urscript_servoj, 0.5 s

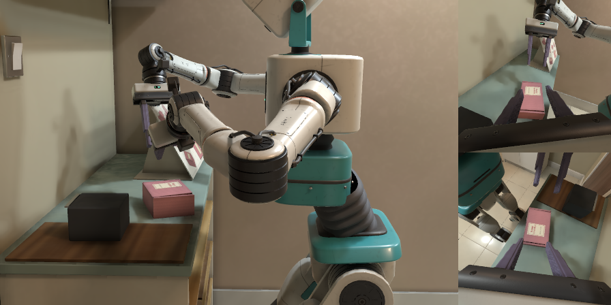R joints 86 42 -70 95 -67 94 -58, 434 -111 161, -20 42 -89, 91 42 0, 60. L joints 43 71 -43 140 -88 41 7, 369 62 175, 30 -83 -47, -85 -46 27, 60. Torso joints 289. Base. Camera 104 1290 412, 10 -98 -19, -99 -10 1
servoj([1.5012, 0.7285, -1.2283, 1.6556, -1.1747, 1.6329, -1.0157]) # right
rq_move(135) # right
servoj([0.7505, 1.2319, -0.7494, 2.4504, -1.5329, 0.7087, 0.1198]) # left
rq_move(135) # left
set_torso([0.289])
set_base([0.000, 0.000, 0.0000])

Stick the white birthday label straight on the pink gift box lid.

halt
